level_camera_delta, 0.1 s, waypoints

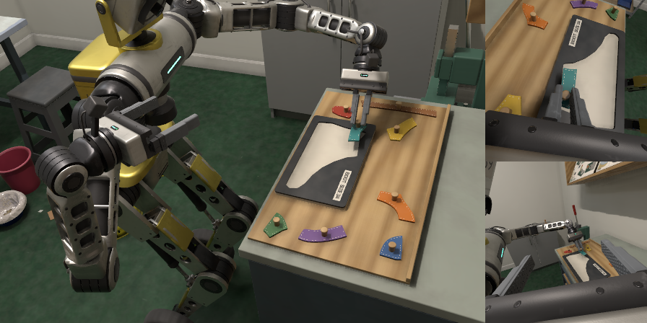R -184 473 674, 71 7 70, 70 -10 -71, 110. L 196 742 943, -23 72 -65, -94 0 34, 13. Base. Camera 809, -8 66 74, 99 12 0

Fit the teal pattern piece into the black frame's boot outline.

R500500500 L498520502499499500487 B500500500
